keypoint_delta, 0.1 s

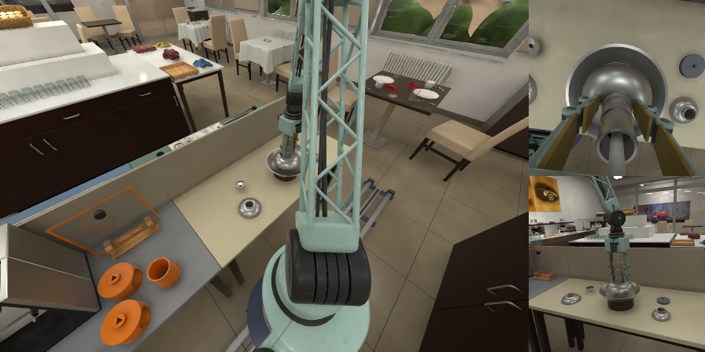R 140 694 789, 0 100 0, 72 0 69, 72. Camera 1634, 0 76 66, 100 0 0

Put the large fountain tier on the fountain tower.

R500500500496500496504500504
